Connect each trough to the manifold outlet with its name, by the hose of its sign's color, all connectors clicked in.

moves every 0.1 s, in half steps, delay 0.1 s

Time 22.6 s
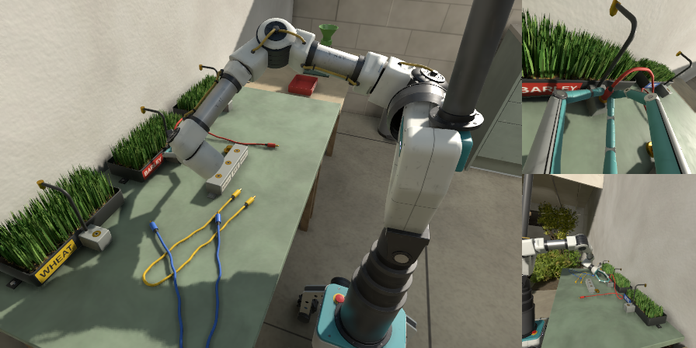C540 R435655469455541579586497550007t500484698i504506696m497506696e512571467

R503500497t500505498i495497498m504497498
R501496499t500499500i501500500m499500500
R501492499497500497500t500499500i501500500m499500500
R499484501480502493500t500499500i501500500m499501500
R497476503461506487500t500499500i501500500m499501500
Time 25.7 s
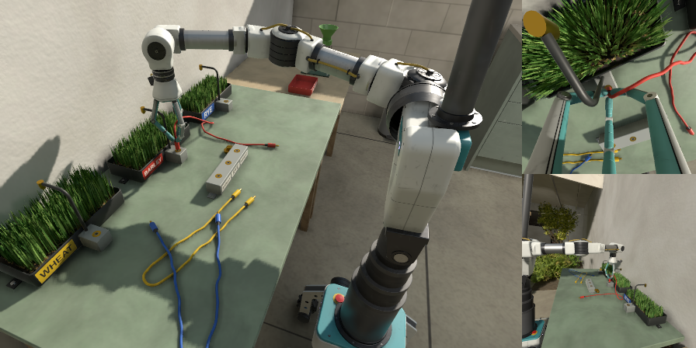C540 R433648470500600499596500526005t500491698i508504699m493504698e521579488

Rt500516494i480488491m519489491
Rt500512496i484490493m515491494
Ri484490493
Ri485491493m514492494
Rt500511496i485491494
hold
R504500498i486491494m513492494
Ri486492494m513493495
Rt500510496
Rt500512496i484491493m515492494
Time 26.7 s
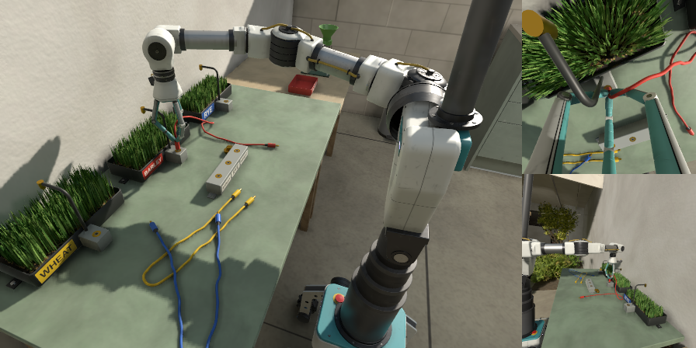C540 R433648470500600499596500526004t500492698i507504698m493504698e521579488

Rt500514495i482489492m517490493
Rt500515494i480488490m519489491
Ri480488491
R501500496i481489491m518490492
R501500493i480488491m518489492
R501500490501500499500
R501500490
R501502490
R501506493
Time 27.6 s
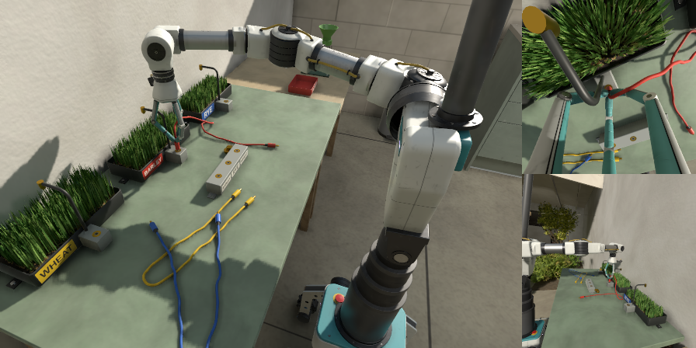C540 R433648470501600500597500526003t500492698i507505698m493504698e521579487

R501510496
R503514497
R501518499
R501524499m519489491
R501528499t500516494i479487490m520488491
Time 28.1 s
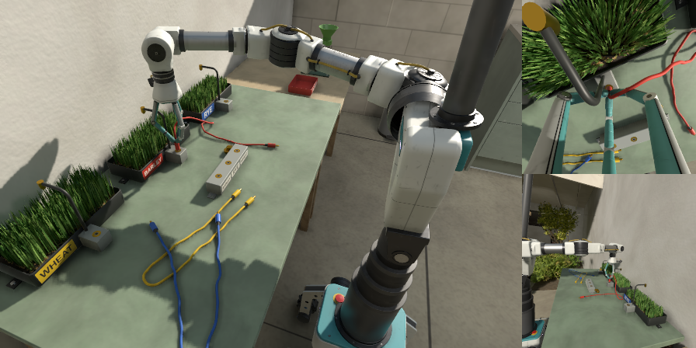C540 R433648469500600500597500526003t500492698i507505698m493504698e521579487

R501532499t500517493i478486489m521488490
R503536500t500519493i476485488m523486489
R503538500i475484488m524486489
R503538500t500523491i472482485m528484486
R501536501i471481484m529483485
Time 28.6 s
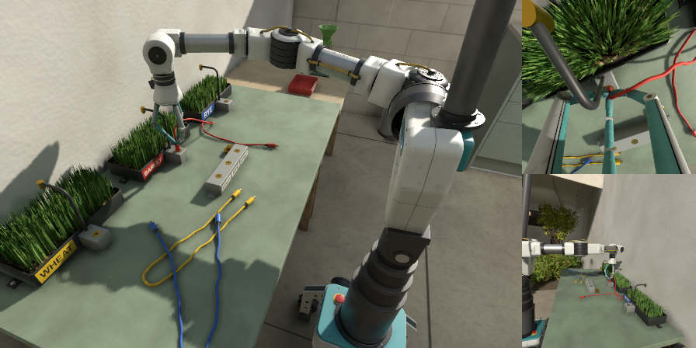C540 R433650469500600500597500526003t500492697i506506698m493504697e521580487

R501538501
Rt500523490
Rt500524490i470480483
Rm530482484
hold
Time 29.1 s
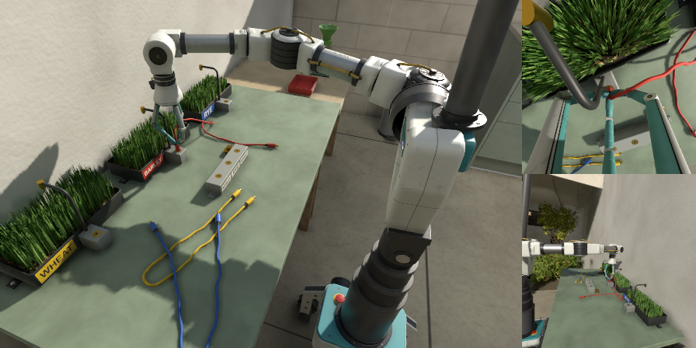C540 R433650469499600500596501526003t500493697i506506697m493505697e520581487

R501536501
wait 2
R501530501t500520492i474483487m526484488
R501518501t500517494i477484489m523486490
R501510501t500516495i479486491m520487492
R501500501t500514496i481487492m519488493
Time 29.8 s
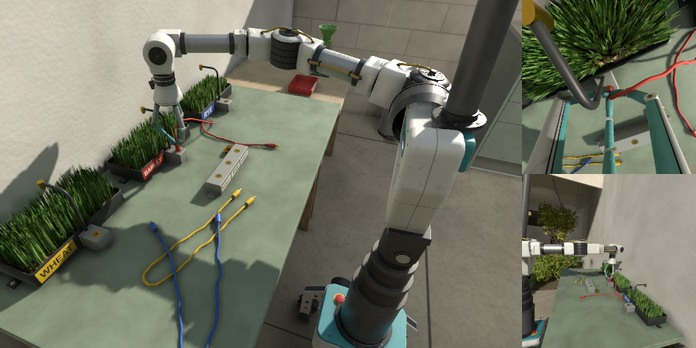C540 R433650469500600500596500526003t500493697i506506698m493505697e520581487

R503496500t500513496i482487492m518489493
R503492500i483488492m517490493
R503492500t500513495i484488492m516490493
Rt500512496i484489493
Ri485489493m516491494
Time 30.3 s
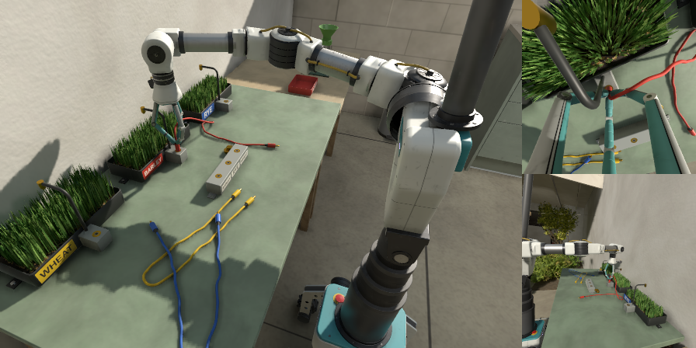C540 R433649469501600500596499526004t500492698i506506698m493504698e521580487

hold
Rm515491494
hold
Rt500512496i486490493
R503494497t500505498i493494496m508496496
R503492497t500494500i504501499m496502499
R503490497t500487501i512505501m489506501
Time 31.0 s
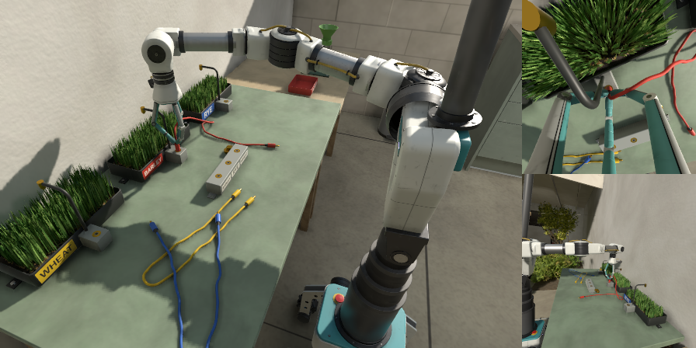C540 R433649469501600500596499526004t500491698i506505699m493504698e521579488

R501484496t500487501i513506501m488507501
R503472497i512506502m492505502
R504452496t500498501i507503501
R511424494i505501500
R526410486t500501500i502500500
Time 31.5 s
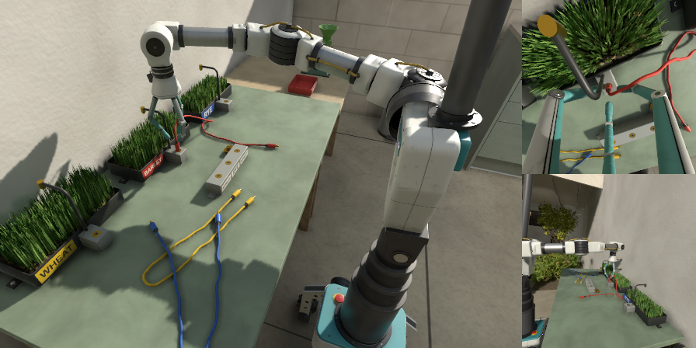C540 R434642469501600500597500526034t500478700i522513700m481511700e521576487

R553414467i499499500
R575434449500496500500i496499500
R567460436500474500500i496499500
R541484429499450499500
R513498428499432499500i499499500e485498481
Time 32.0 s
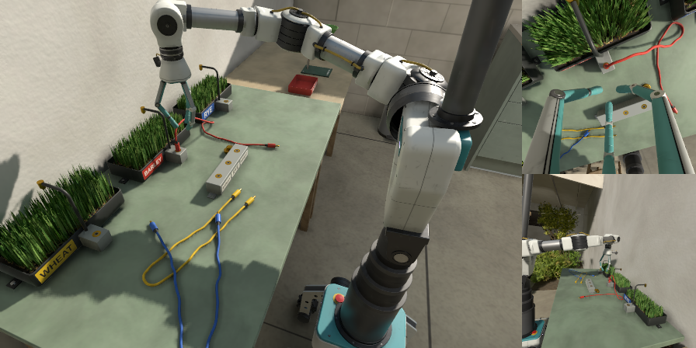C540 R444629461500600500594500533031t500479699i519511700m481511700e527569493

R497504428499424499500
R491504431500420500500
R490504433500420500500
R487506433500420500500
R486508434499420501500
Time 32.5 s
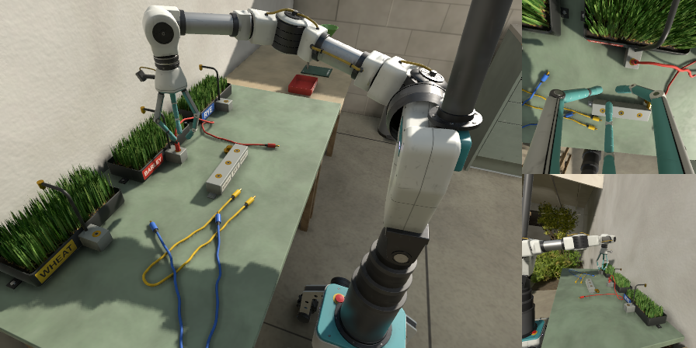C540 R443630447501600500562500578030t500479699i519511700m481511700e523569487

R487510433499420501500
R487510436499420501500
R487512436500420500500
R487514436500420500500
R487516436500420500500
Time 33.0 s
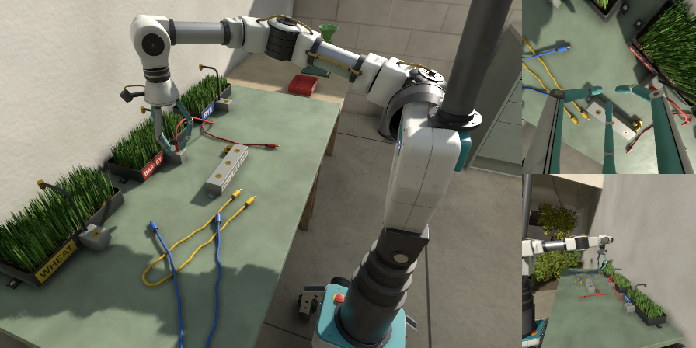C540 R440633434500600499509501600030t500479699i519511700m481511700e517571479

R487518436500420500500
R487518436499420501500
R487520436499420501500
R488520438499420501500
R488520438500420500500
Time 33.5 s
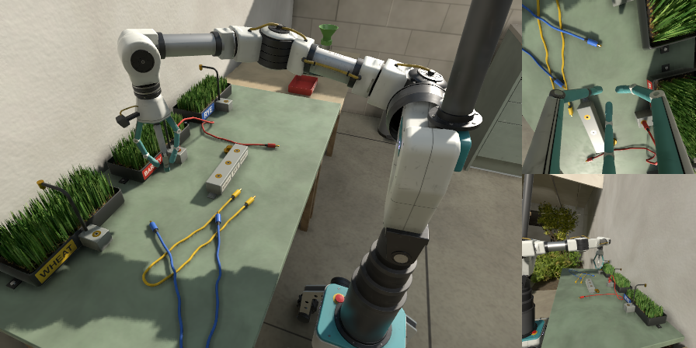C540 R437637421501600499453501588030t500479699i519511700m481511700e512574470

R486518437500420500500
R487520436500418500500
R489522437499418501500
R489524440499420501500
R489528443499420501500
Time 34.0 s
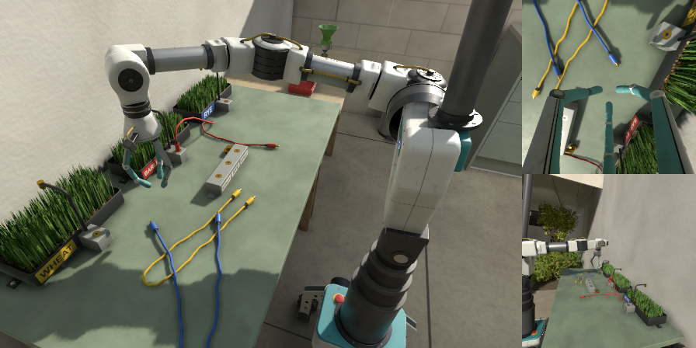C540 R434642408501600499412501547030t500479699i519511700m481511700e508577459

R488532444501420501500
R490538448501420501500
R491544452501422501500
R493550457500432500500
R493552462500446500500
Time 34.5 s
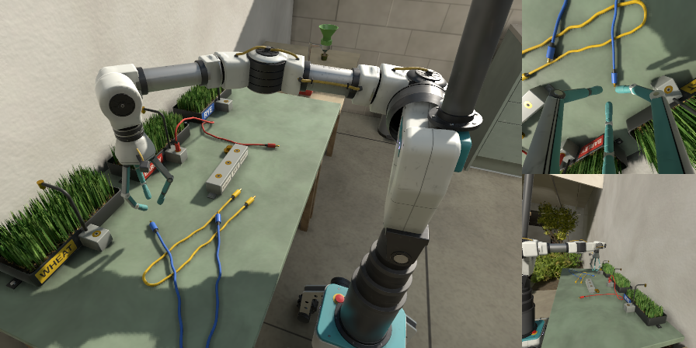C540 R431650398501600500400501491030t500479699i519511700m481511700e505581448

R495548469500468500500
R497540476
R499524486
R501512493
hold
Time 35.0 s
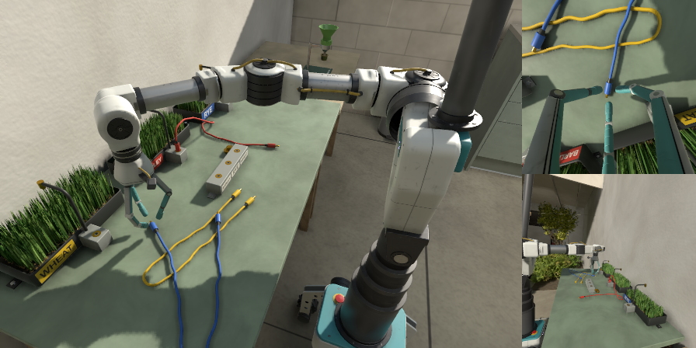C540 R430659393501600500404501473030t500479699i519511700m481511700e504586442

hold
R503502497t500499500
R504518496499498501500t500497500i502501500m498501500
R505534494t500503500i497498500m503498500
R505544494500498503500t500504500i495497499m505497499
R504540496t500509497i489494496m511494496
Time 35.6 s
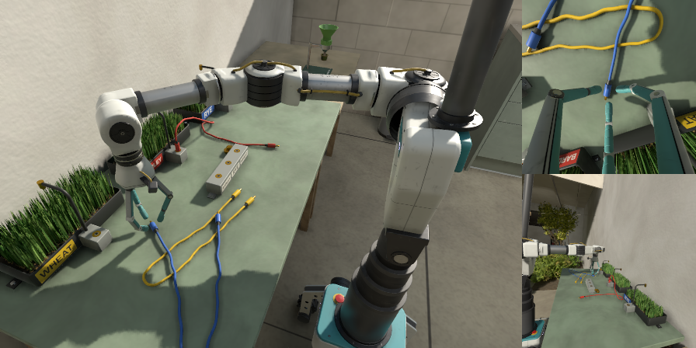C540 R430661392500600500404500472032t500478699i519511700m481511700e504588443

R502528494t500503500i497499500m503498500
Rt500499501i498499501m498501501
Ri503501501m498501501
Rt500506498i492495497m508495497
Rt500513495i484491493m518489493
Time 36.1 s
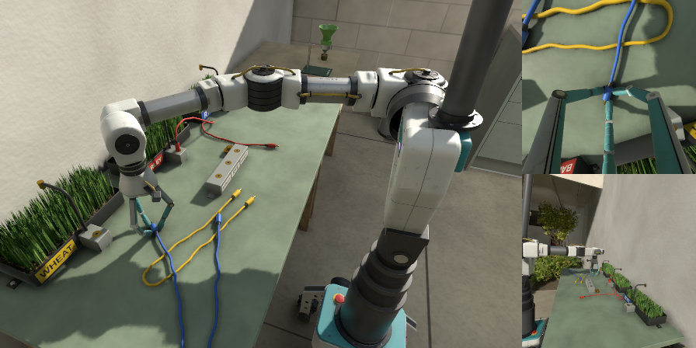C540 R430667392499600500404500472020t500482699i512507699m485509699e504591443

Rt500518493i479488491m522487491
R501500499t500514495i488491494m514490493
Ri489490495m513489494
hold
Ri488489494m514488493
hold
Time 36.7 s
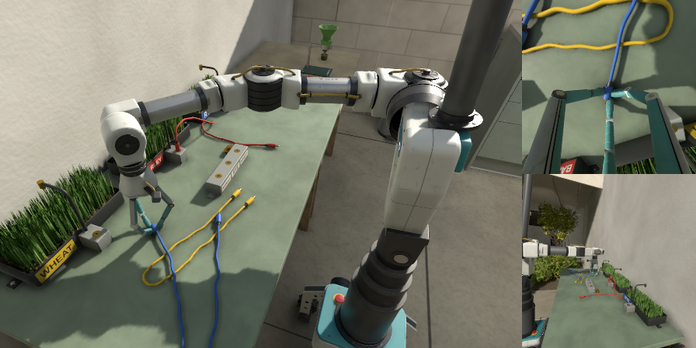C540 R430667392500600500404500472012t500485698i507506697m491507698e504591443

Rt500514495i488488494m514487493
Rt500507498i494494497m507494497
Rt500501500i500501500m500501500
R501496499t500499500i501501500m499501500
Rt500498500i501501500m499500500
Rt500498500i502500500m498500500
R503496497t500498500i502501500m498501500
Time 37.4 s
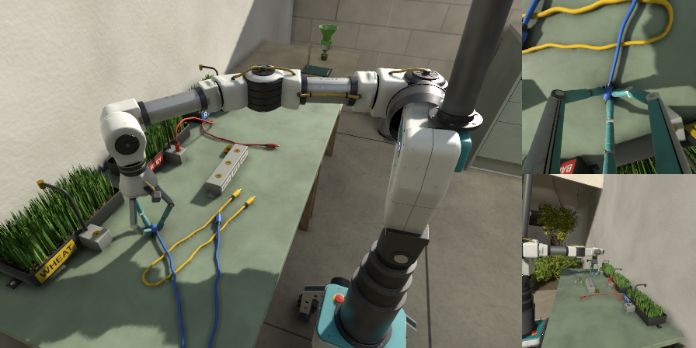C540 R430667392500600500404500472016t500482698i509507697m489509698e504591443

Rt500495501i509504501m493503501
Rt500494501i509504501m493503501
Rt500497501i508503502m494502501
Rm497501501
Ri502501501m498500501
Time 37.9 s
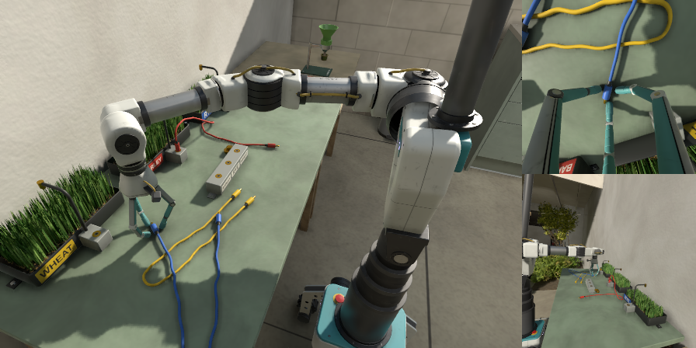C540 R431667392499600500404500472032t500476699i518511699m481512699e504590443

R505498494t500499500
R509500490t500503500i498498500m502498500
R509500490t500508500i493495500m507495500
Rt500502499i498498499m503498499
Rt500507498i490494497m511494497
R503500497t500515495i482490493m520489493
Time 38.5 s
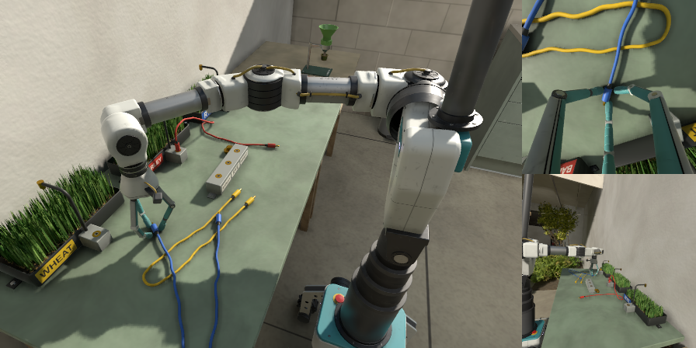C540 R431667390499600500404499472024t500482699i515508699m484509700e504590443

Rt500520494i477487491m524486490
Rt500512496i490493496m511491495
Ri493493497
Ri493492497m509490496
hold
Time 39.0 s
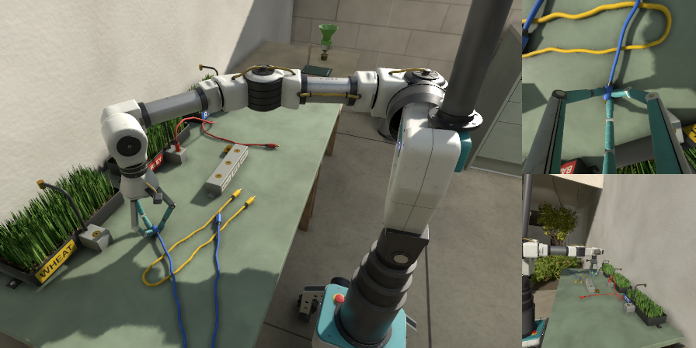C540 R432667390499600500404500472012t500485698i508506697m491507697e504591443

hold
hold
R501500499i493491496m508489495
hold
hold
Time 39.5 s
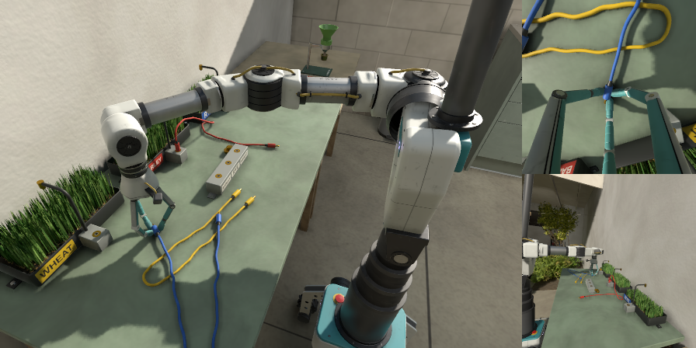C540 R431667390499600500404500472012t500484698i508506697m491507698e504591443

hold
Rt500509497i496493497m506492497
R504498498t500503499i498498499m502497499
R504496498t500499500i501500500m499500500
Rt500499500i501501500m499501500
R501496499t500499500i502501500m499501500
Rt500498500i502501500m498501500
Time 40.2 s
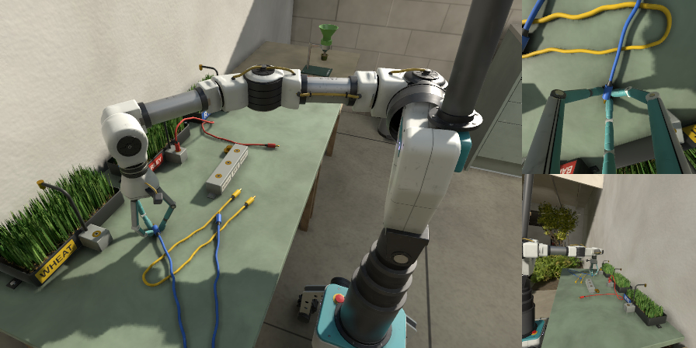C540 R432667390500600500404500472015t500482698i509506697m489507698e504591443

Rt500495500i507503500m493503500
Rt500494501i509504502m492503501
Rt500497501i508504502m493503501
Ri505502502
R504498496i503501501m498501501
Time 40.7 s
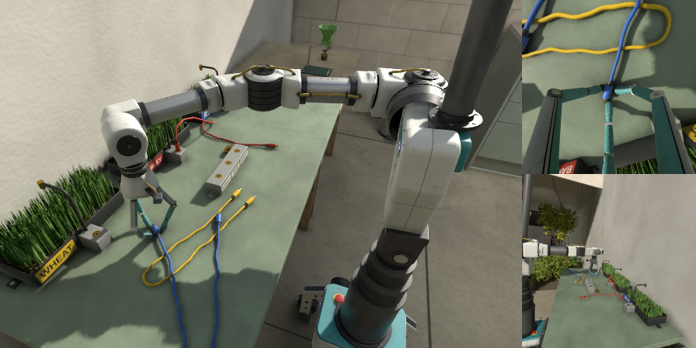C540 R432667390499600500404500472032t500476699i518511699m481511698e504590443

R509498490
R509500487t500505500i496497500m503498500
R508500488t500510500i491495500m509495500
Rt500504499i495497499m505497499
Rt500510496i486492495m514492495
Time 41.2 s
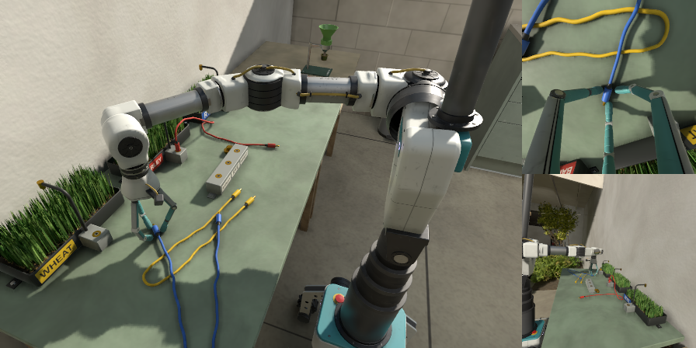C540 R433667389499600500404499472025t500482699i516509699m483510699e504590443

Rt500515494i481489491m520487491
Rt500511496i489493495m512492495
Rt500510497i494494497m509492496
hold
Ri494493497m508491496
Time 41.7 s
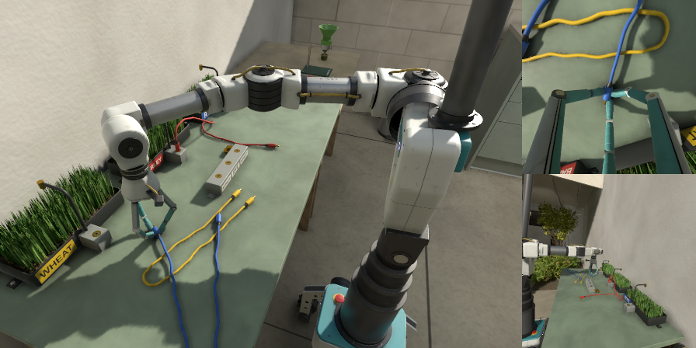C540 R433667389499600500404500472013t500484698i508506697m489508697e504591443

hold
hold
Ri495492498m507490497
R503500500
hold
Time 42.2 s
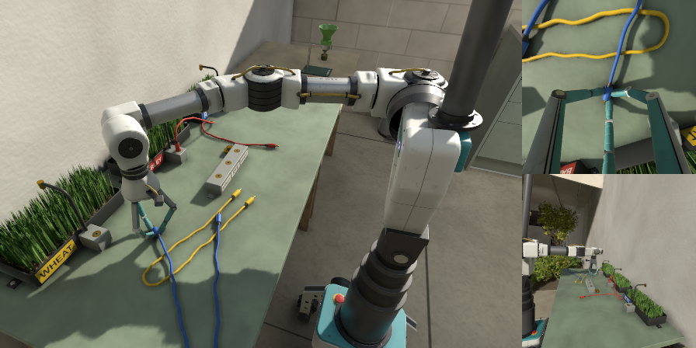C540 R433667389499600500404500472013t500484698i508505697m489507698e504590443

hold
R501498499
Ri495491496m507490496
hold
Rt500509497i497493497m505492497
Rt500503499i499498499m502498499
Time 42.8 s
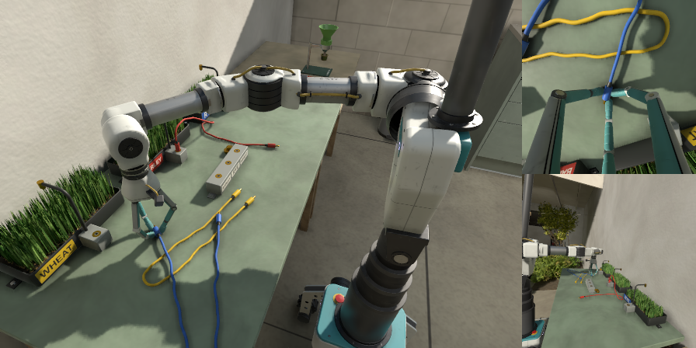C540 R433667389500600500404500472013t500484698i508505697m488506698e504591443

R501496499t500499500i500501501m500501500
Ri501501501m499501500
R503496497499498501500t500499500i502501500m498501500
R505496497497492503500t500498500i502501500m498501500
R505496497496484507500t500497500i503501500m497501500
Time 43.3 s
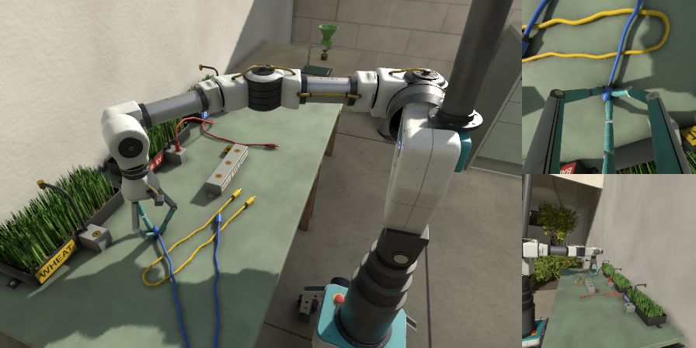C540 R433667389499600500404499471018t500481698i510507697m487508698e504590443

R508496497494480510500t500498500
R507496495492478512500i507503501m497502501
R507496495492478512500t500499501i507503501m497502501
R507498495495478512500i506503501m497502501
R505498497t500499501i503502501
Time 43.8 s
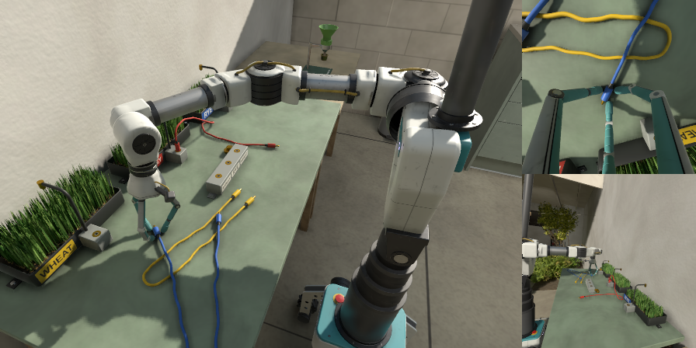C540 R433666388492600495410491458029t500478699i517510698m482511699e505590451

R505498497499492504500
Rt500498501
hold
hold
R503502497t500502500i497498500m502498500
R504504496t500507498i492495498m507495498
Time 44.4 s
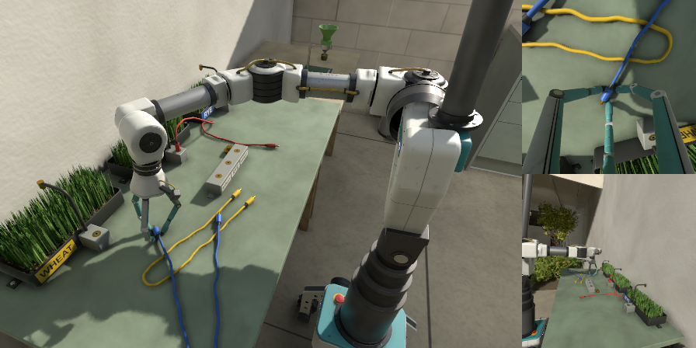C540 R434666388490599493412488453031t500478699i519511699m481511699e506590454

R504506496t500513496i485491495m515491495
Rt500519494i478487491m522487491
R501502496
Rt500517495i485489494m514489494
Rt500518495
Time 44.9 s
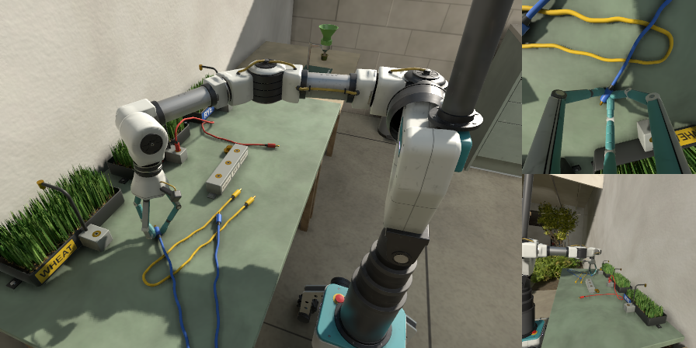C540 R434667387490599493412488454009t500484698i505507695m495507695e506591454

hold
Ri488489494m513489494
hold
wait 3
R503486500
R506466502
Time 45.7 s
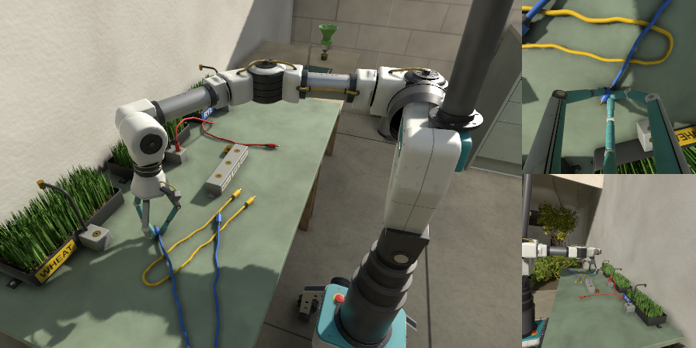C540 R434667387490599493412488453009t500485698i504507696m495507696e506591453

R509442505503510503500
R510428506504522504500
R510428506508540509500
R509432508509554511500
R511438512511562515500
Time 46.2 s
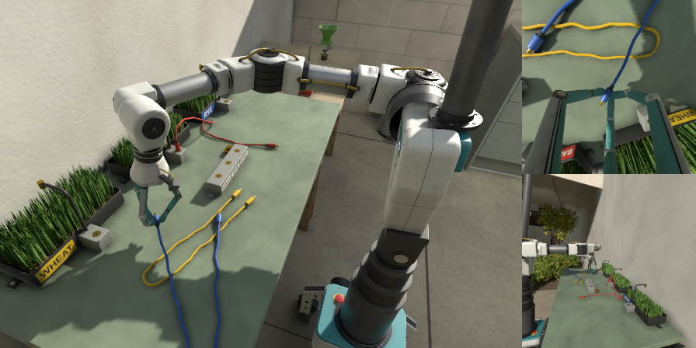C540 R435655389486599498407486466009t500485698i504507696m495507696e507584455

R515442516510564516500
R520450523508564518500e512446511
R525456530506564521500
R531464535506564524500
R535470539504564525500
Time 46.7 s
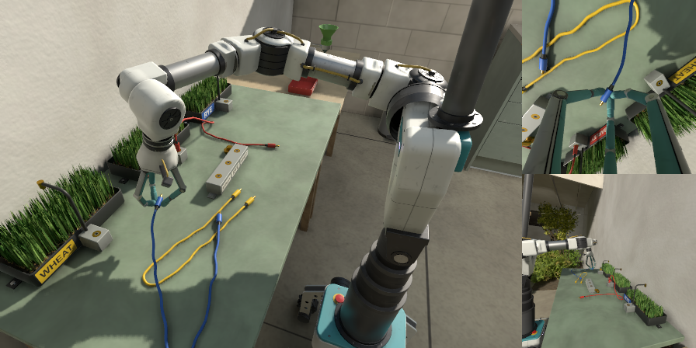C540 R438644395476596512404474510008t500485698i504507696m495507696e508572457

R538478544503564527500
R540484546502562528500
R543492548500562530500
R543492548499560531500
R544494550498560533500
